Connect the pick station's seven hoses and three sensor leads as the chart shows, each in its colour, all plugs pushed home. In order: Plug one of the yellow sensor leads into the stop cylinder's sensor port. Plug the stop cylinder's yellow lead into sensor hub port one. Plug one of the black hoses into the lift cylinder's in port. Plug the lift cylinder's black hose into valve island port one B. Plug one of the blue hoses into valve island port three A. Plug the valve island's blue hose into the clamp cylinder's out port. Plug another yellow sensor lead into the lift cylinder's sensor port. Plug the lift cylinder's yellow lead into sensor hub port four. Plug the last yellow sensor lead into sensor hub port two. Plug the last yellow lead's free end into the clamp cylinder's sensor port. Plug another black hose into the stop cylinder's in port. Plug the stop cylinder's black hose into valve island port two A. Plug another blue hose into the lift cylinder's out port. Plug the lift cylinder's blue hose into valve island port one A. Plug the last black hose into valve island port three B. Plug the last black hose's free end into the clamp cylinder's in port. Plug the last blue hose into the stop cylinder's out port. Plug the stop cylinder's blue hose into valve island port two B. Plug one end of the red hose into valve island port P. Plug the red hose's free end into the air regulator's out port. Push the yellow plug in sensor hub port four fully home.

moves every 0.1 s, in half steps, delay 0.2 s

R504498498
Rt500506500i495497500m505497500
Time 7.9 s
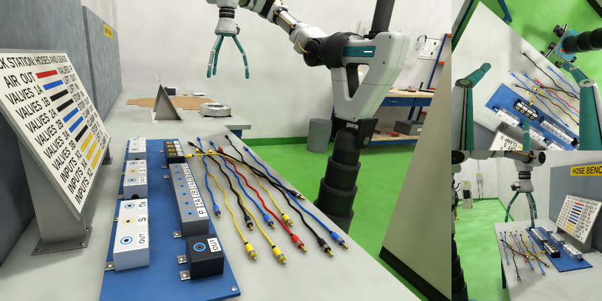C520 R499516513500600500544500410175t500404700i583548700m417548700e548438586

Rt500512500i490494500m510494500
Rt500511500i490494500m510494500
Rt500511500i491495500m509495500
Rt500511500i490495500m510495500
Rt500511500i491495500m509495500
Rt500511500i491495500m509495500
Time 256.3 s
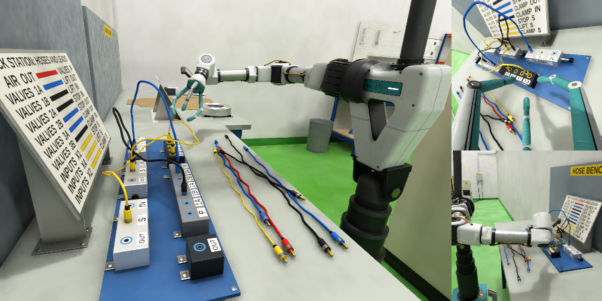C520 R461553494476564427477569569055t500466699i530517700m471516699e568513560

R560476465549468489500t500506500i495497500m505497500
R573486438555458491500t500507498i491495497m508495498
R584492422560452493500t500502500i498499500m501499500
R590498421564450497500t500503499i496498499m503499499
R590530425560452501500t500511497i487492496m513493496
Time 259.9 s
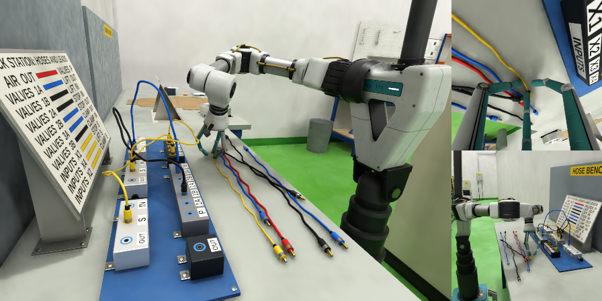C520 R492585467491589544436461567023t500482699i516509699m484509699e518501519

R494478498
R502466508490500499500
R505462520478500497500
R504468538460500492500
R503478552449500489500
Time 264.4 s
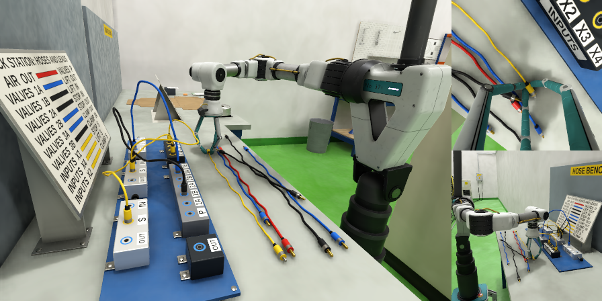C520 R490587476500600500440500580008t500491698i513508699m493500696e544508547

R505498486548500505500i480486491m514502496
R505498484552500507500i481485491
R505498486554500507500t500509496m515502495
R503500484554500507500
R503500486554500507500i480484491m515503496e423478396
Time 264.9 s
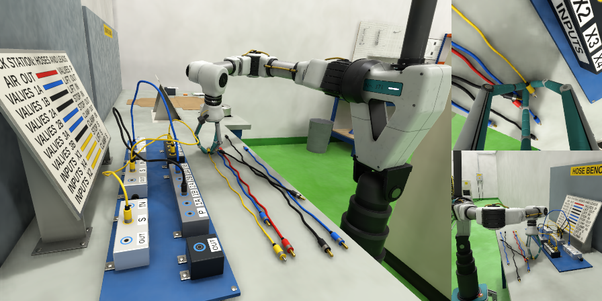C520 R490587476497596526440477577007t500493697i513509699m493501697e533505538

R503500484552500509500e428470386
R505502486552500509500t500510497i478487491m514493494e434456378
R505502488552500509500e441460373
R505502490552500507500e447472369
R502498492544500506500e460482388
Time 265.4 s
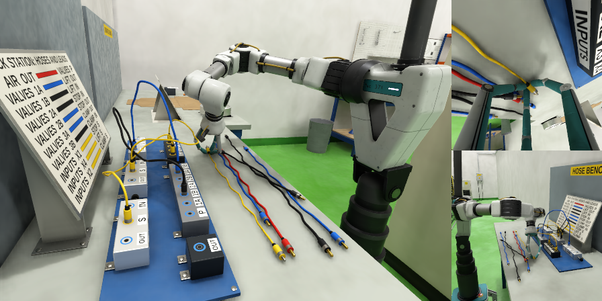C520 R490587476493581559442449563007t500494697i514508700m494502697e517499517

R502488494528500504500e478480425
R502472498508500502500e499470480
R504452504488500499500
R504442506472500496500
R502436508466500496500
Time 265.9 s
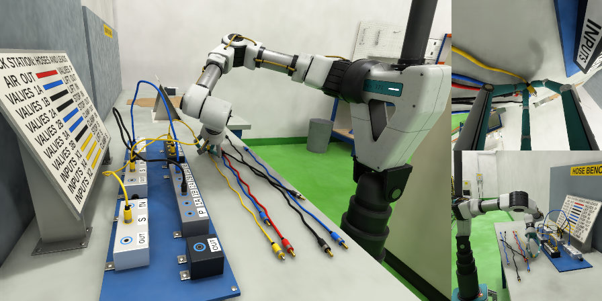C520 R490584476491566575444435551006t500493697i513509700m494501697e509493497

R502446504468500496500
hold
R502482498
hold
hold
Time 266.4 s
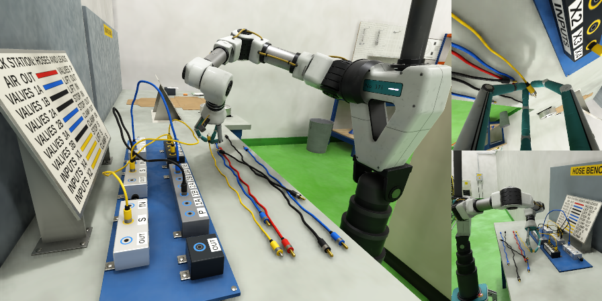C520 R490575476492578562443446562007t500493697i513509699m493500697e517487512

hold
R498470498496500500500
R494438496488500497500
R488394493480500497500
R486364491472500496500e547460555
R483348489464500496500t500511496i479485491m515496494e557448557
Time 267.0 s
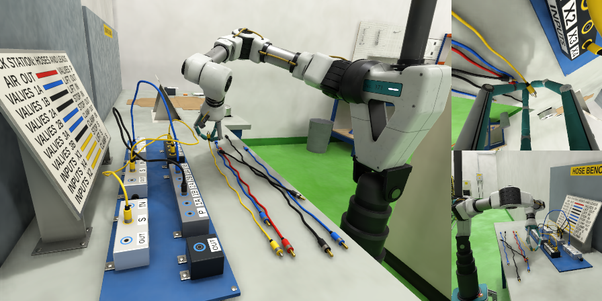C520 R489572475493580559442448563007t500493697i513509699m493500697e518486514

R477352487452500493500e563454561
R473382487440498491500e560486571
R467418486428498490500e556524581
R465448488422498490500e550548581
R463464488420500490500
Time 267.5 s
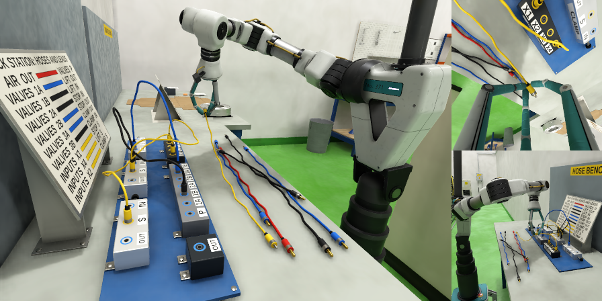C520 R485546472496593536441469574006t500493697i513509700m494501697e529477525

R463474488418498490500
R463482486419498488500
R463490486419498488500
R463496486419500488500
R463504486416500489500
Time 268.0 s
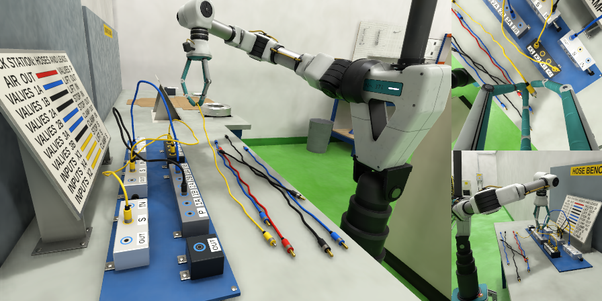C520 R479539466502599487439512578006t500493697i513509700m494500696e538488539

R463510484416500489500
R457532478418500490500
R452556469425500488500
R446592463436502491500i480484491
R446618459450502493500
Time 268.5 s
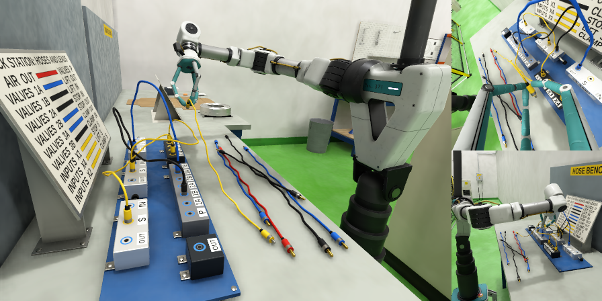C520 R471538459511572432441560554006t500493697i513509700m494500696e543502546

R456624462466502496500e460554468
R468614466476502497500e462546466
R481590477486502499500
R491566485492502500500
R496538492
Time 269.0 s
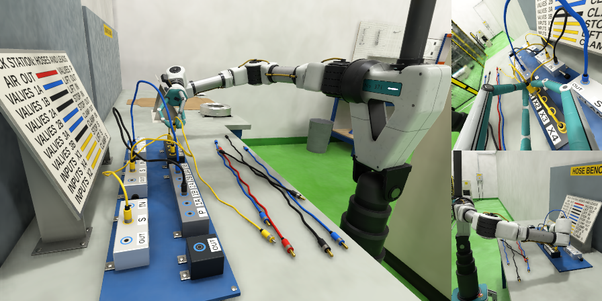C520 R461558451515544412445578530006t500493697i513508700m494500696e537514542

R500518496
hold
hold
R504498498
hold
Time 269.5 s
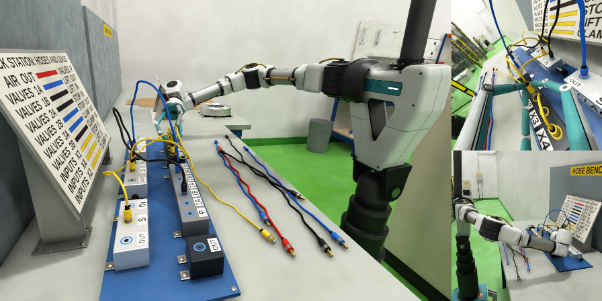C520 R459566449514541410445579528006t500493697i513508700m494500696e534517540

R504500496500500498500
R504504494500500494500
R502508492501500490500
R503512490503500488500i479485491m514496495
R502510492
hold
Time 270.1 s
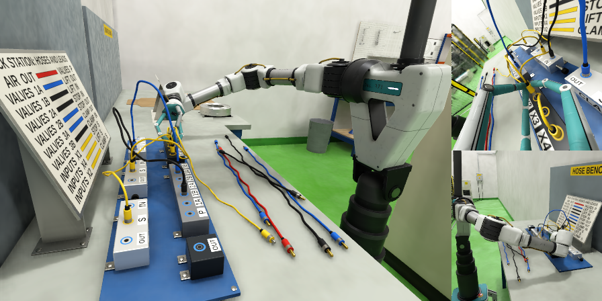C520 R459568449515541410448581528006t500493697i513508700m494500696e534518539

hold
hold
hold
R504498496
R506500496500498500500
R506502496
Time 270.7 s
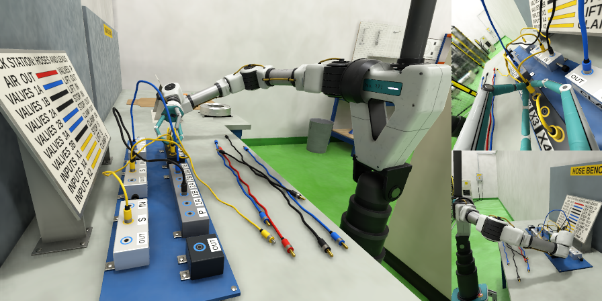C520 R459569448517541410451582529006t500493697i513509700m494500697e533518538

R506502494
hold
R504502496
R504502500
R502504504
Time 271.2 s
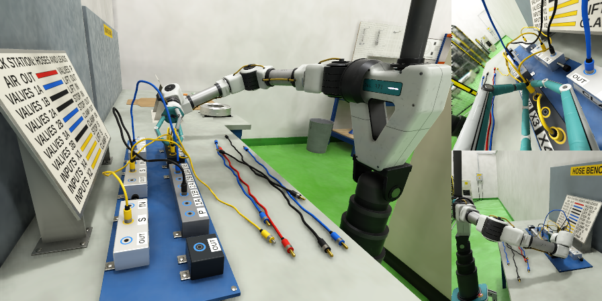C520 R460570447517541410450582528006t500493697i513508700m494500697e532518538

R502504508
R502504508t500512495i478486491m513497495
R502504506
hold
Ri478488491
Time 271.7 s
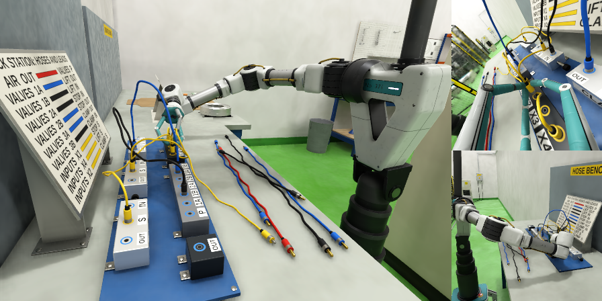C520 R460570448518541410450582528007t500492697i514507700m494500696e532519538

hold
hold
R500502506510500501500t500516494i475488489m515496494
R497500510520500503500i474487489
R495498514526500503500
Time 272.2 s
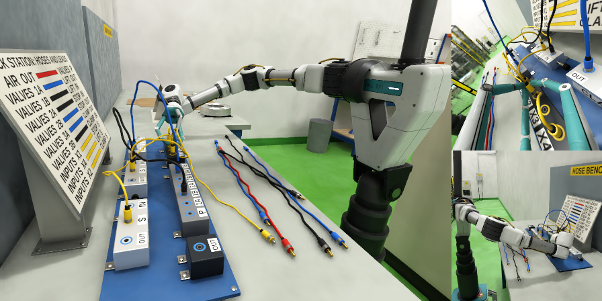C520 R460570448518541410450582528007t500492697i514507700m494500696e532519538

R495500516528500505500
R497502514522500503500
hold
hold
Ri473488489
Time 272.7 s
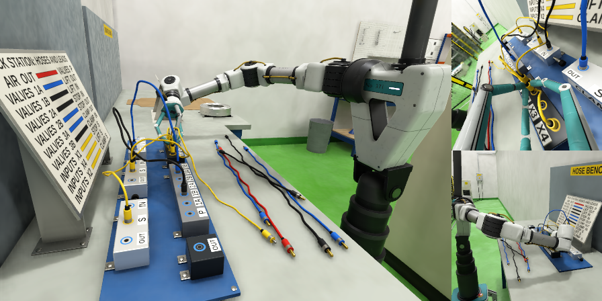C520 R459570451517553417448576539006t500492697i514506700m494499696e532515538

hold
hold
hold
R500508502t500518493i471487487m517494493
R500512502t500519492i469486486m518493492
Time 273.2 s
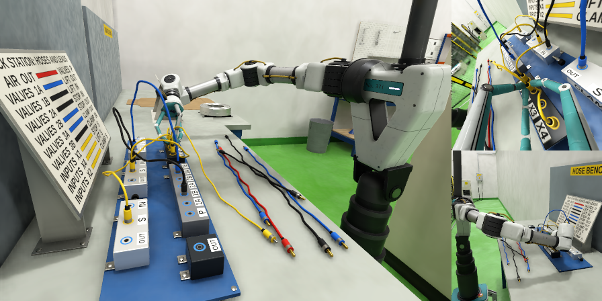C520 R459570451517554418448576539006t500492697i514507700m494499696e532515538

R500514502i468486485m519492491
R500516502504500500500
R500518502
R502520502
Ri469487486m518494492
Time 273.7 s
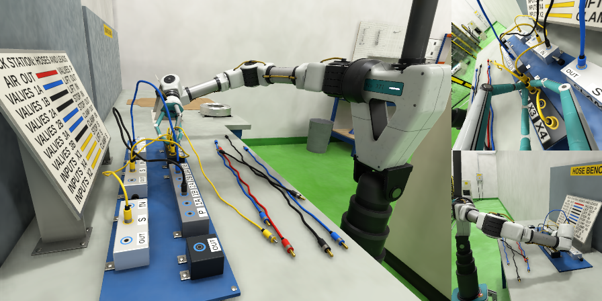C520 R459570451517554418448576539007t500491697i513506700m494498696e532515537

R502518504
hold
hold
hold
R500518502t500520493i469485486m521493490
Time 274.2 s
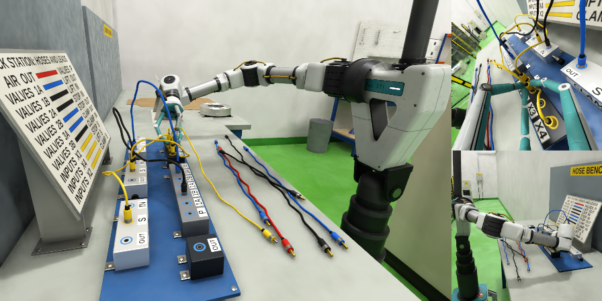C520 R459571451517554418448576539007t500490697i514505700m495497696e532515537

hold
R500520502
R500520502
hold
hold
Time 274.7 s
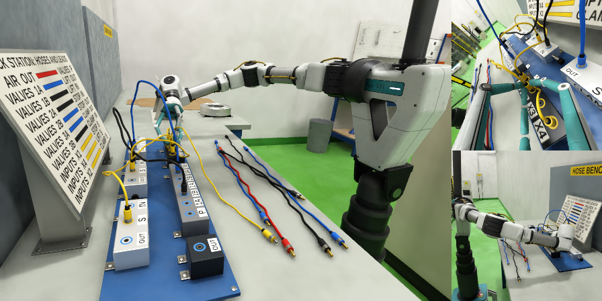C520 R459571451517554418448576539008t500489697i514504699m495496696e531515537

hold
R500518502
R500520502
R498522502
R498522502
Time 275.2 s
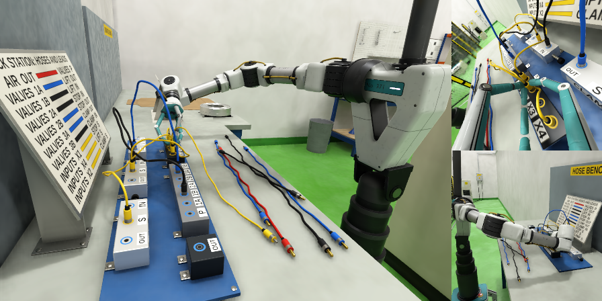C520 R459572452517554418448576539008t500489698i514503699m495496696e531515537

hold
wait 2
Rt500522492i470489486m520496491
R498520500t500521493i471489487m519497492
hold
Rt500520493i473490488m518498492
